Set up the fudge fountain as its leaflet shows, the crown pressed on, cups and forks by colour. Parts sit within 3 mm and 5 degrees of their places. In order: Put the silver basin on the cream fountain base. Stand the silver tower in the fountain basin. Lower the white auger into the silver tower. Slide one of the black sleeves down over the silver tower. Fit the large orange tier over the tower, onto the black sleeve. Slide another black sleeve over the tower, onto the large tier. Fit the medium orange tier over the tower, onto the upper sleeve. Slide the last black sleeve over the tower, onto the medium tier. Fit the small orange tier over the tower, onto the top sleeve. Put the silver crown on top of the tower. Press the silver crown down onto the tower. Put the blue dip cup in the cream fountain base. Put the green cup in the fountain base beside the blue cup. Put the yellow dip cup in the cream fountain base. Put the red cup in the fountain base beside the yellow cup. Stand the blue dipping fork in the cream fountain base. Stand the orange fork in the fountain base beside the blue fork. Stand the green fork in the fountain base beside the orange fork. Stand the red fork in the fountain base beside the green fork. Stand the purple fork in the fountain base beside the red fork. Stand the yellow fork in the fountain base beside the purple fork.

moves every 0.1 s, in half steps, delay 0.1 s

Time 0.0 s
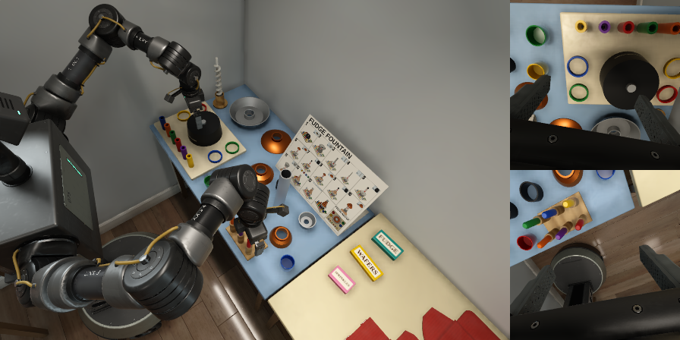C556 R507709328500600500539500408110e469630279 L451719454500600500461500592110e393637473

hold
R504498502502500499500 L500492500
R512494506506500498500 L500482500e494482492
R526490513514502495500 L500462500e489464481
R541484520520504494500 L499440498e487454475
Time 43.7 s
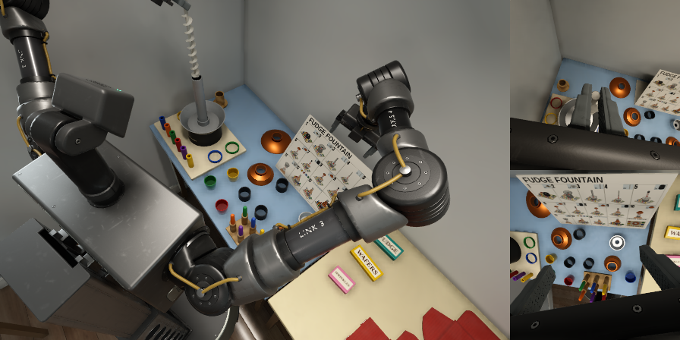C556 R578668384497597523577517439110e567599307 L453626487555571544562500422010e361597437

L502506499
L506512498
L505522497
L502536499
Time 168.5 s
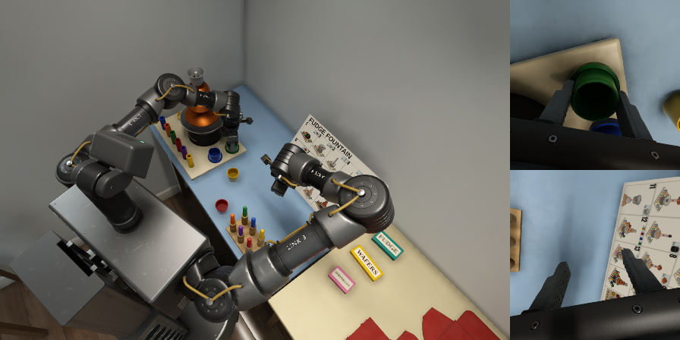C556 R537730385509594534547466581068e566638319 L486775463500600500514500401060e435676443

hold
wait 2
L500492500
L500480500
L500458500501500497506
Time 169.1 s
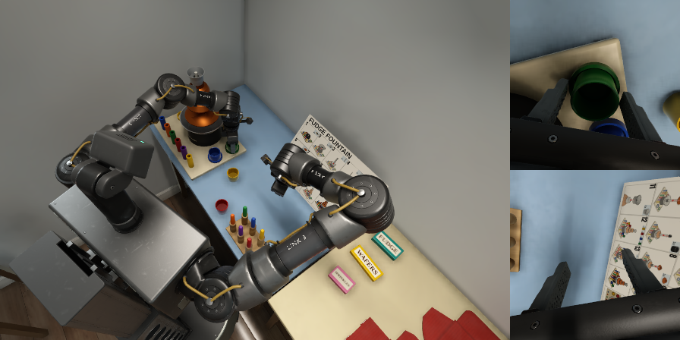C556 R537730385509594534547466581068e566638319 L486774463500600500514500401068e434675443

L499434498499500496500
L498428480500500490500
L497438453504500481500
L497458422504500471500
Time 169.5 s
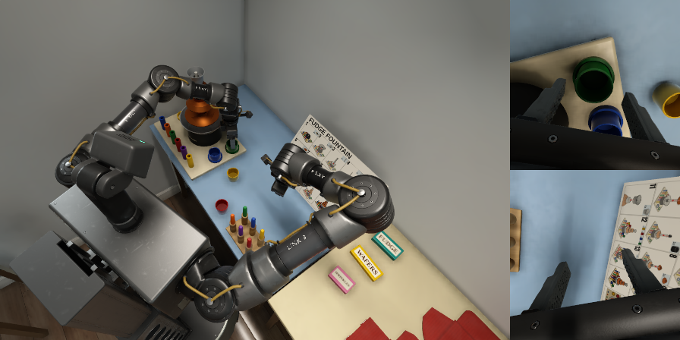C556 R537730385509594534547466581068e566638319 L486762460505600501514500401074e425666446

L497480400505500465500
L499500389505500462500e426510527
L501516385504500461500e446524520
L502526397502500464500e469540514
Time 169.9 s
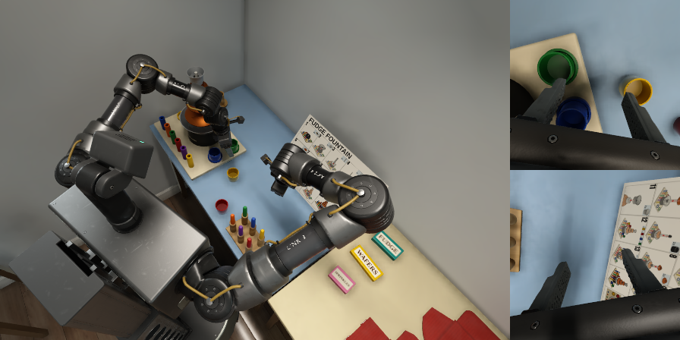C556 R537730385509594534547466581068e566638319 L486759441530595505515501401074e411667452

L504536414501500470500e484556511
L505536443501500477500
L506532469501500484500
L502520489502500492500
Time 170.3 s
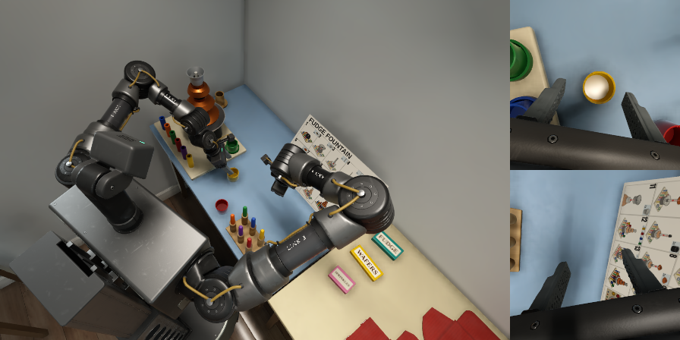C556 R537730385509594534547466581068e566638319 L487765426547588507515500401074e408677453

hold
L500502500
hold
hold
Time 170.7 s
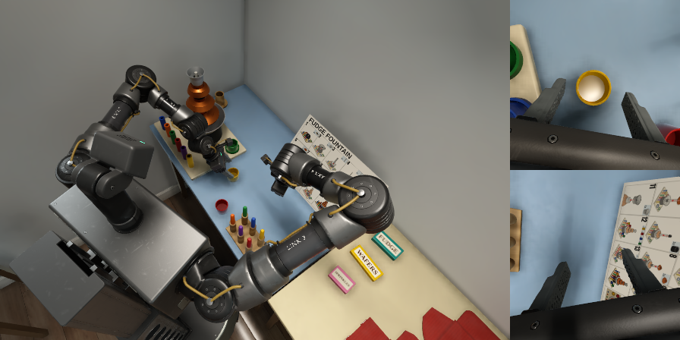C556 R537730385509594534547466581068e566638319 L487767425549587507515500401074e408678454

hold
L504514499500502500500
L510530500
L513548501
L514554503
